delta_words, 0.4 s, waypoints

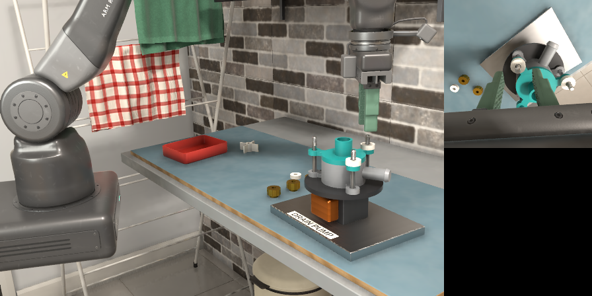R 237 219 829, 0 100 0, -7 0 -100, 38. Camera 408, -2 29 96, 100 6 0

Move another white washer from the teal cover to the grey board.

R right 1 down 35 near 1 tipaway 0
